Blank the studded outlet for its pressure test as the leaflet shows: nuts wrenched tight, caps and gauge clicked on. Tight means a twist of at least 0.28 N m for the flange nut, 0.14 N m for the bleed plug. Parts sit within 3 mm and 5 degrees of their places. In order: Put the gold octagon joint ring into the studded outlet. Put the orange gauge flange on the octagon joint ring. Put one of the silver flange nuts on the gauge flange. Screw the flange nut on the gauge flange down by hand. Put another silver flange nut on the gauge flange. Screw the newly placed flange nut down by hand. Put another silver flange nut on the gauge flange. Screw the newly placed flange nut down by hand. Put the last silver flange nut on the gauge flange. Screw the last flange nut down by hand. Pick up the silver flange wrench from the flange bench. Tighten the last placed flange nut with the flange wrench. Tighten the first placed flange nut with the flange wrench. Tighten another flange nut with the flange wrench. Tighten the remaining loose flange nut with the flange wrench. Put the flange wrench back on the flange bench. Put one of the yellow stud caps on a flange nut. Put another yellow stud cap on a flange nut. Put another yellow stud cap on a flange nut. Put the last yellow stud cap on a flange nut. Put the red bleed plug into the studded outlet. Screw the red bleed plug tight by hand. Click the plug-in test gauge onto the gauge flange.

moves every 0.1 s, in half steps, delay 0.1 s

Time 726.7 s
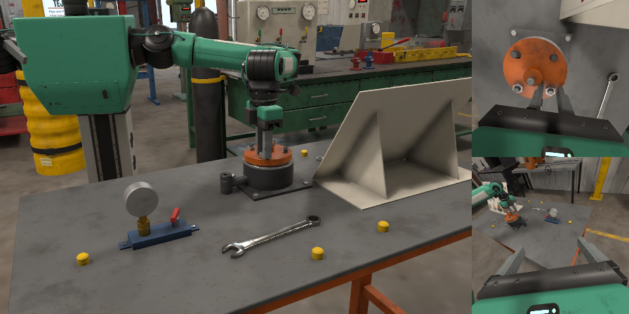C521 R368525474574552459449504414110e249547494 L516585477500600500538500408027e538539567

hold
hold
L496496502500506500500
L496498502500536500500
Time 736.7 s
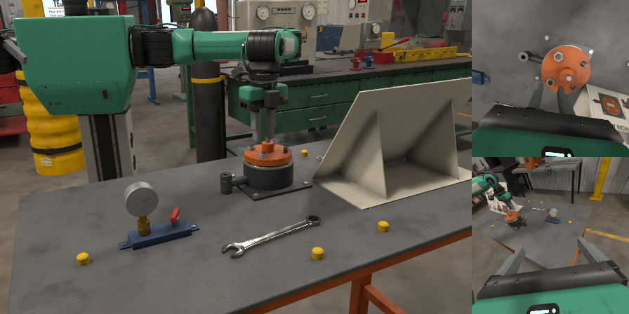C521 R368524474574552459449504414110e248546494 L515575477499600500586500551029e539524567

hold
hold
hold
L511486512500496500500
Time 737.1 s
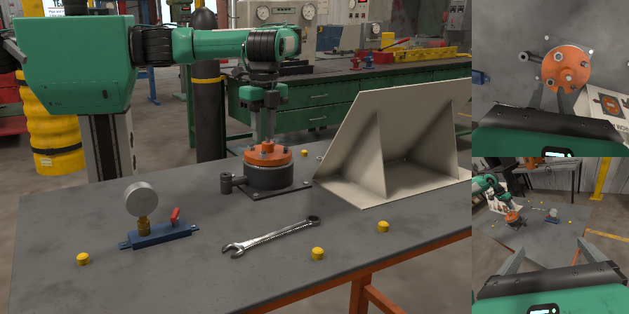C521 R368524474574552459449504414110e248546494 L515574477499600500586500551029e539522568

L527476528500492500507
L548472547500482500500
L565476561500470500500
L578484570500448500500
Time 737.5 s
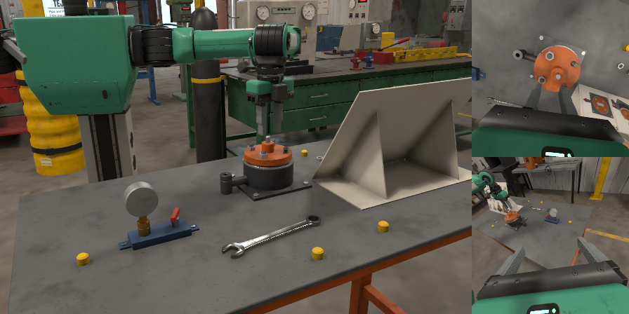C521 R368525473574552459449504414110e249546494 L521571482499600500583500556036e540523574

L582490575500428500500
L584492576500424500500
L589494579501426498500e487520566
L588500581501430498500e489520560
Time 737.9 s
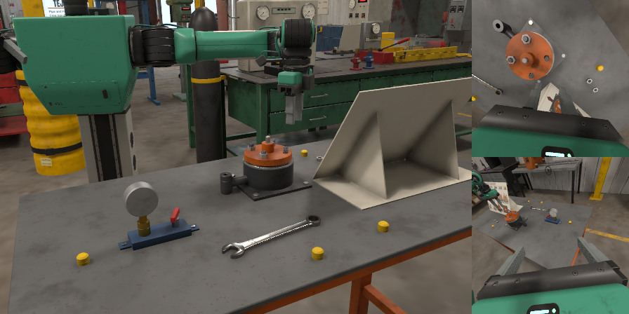C521 R368524474574552459449504414110e248546494 L539569497499600500548501588036e539526590

L586506580500428500500e486520556
L586516580500424500500
L582528575500424500500
L576546570501440498500
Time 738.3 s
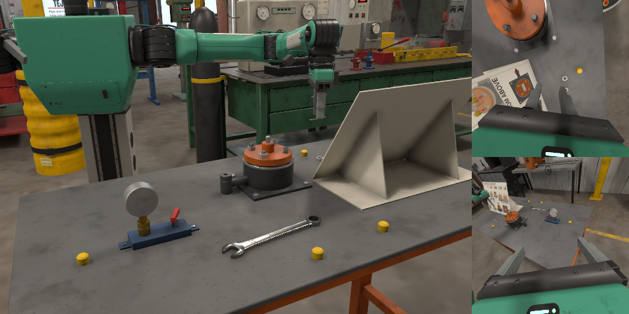C521 R368524474574552459449504414110e248546494 L558570514499600499496500600036e536530603

L569560563501460498500e489510531
L553570547500478500500e492512519
L535576533500488500500
L518562519
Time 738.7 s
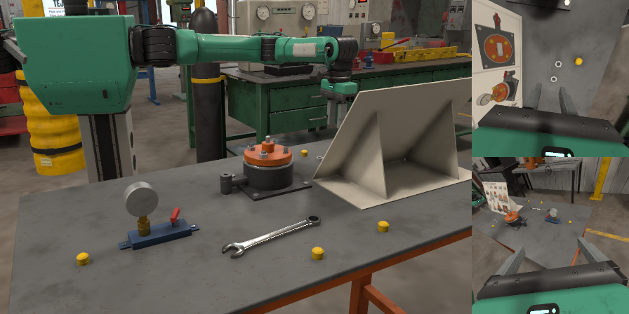C521 R368524474574552459449504414110e248546494 L573583526499600500463500593036e533532611

L508542510499498497500
L502520504
hold
hold
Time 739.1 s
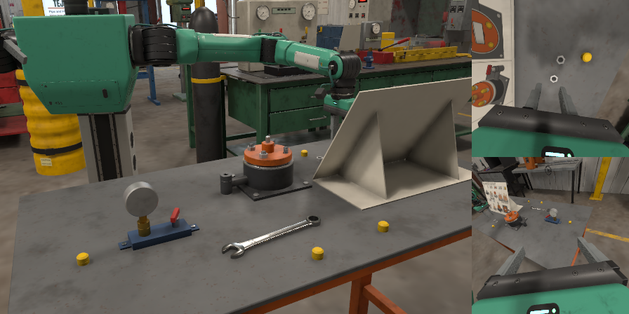C521 R368525474574552459449504414110e248546494 L576593529500600500460500592036e533532611

hold
hold
hold
L497496501
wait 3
L495512504
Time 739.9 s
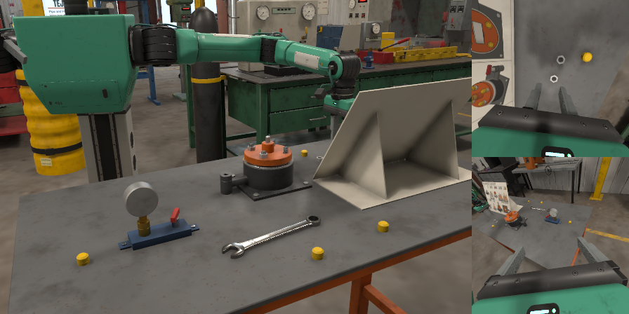C521 R368524474574552459449504414110e248546494 L576593529500600500460500592036e533532611

L490530508
L489540509
L490540508500498500500e500506500
L494532506
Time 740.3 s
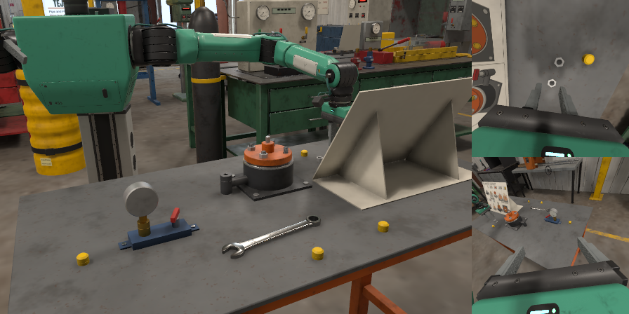C521 R368524474574552459449504414110e248546494 L575600530500600500460500592036e533531612

L495524504
L496520502
L496518502
L499510502
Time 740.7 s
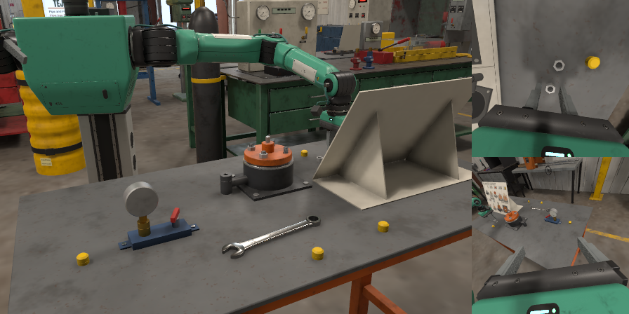C521 R368524474574552459449504414110e248546494 L574606530500600500460500591036e533532612

L499502502
hold
hold
L496498502500500500477
hold
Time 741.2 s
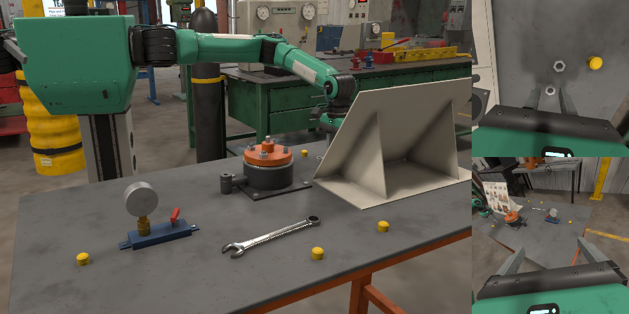C521 R368524474574552459449504414110e248546494 L574607530500600500460500591036e533532612

L499498502
hold
L497484501
L492464497
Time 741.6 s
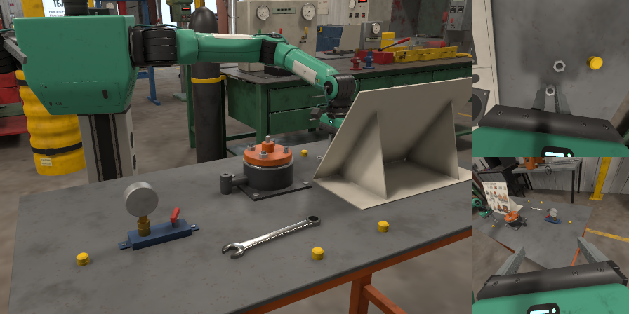C521 R368524474574552459449504414110e248546494 L574607530500600500460500591018e533532612

L486458496500486500500
L481464492500462500500e499506502
L474470485500436500500e501508496
L464474478500418500500e503504492
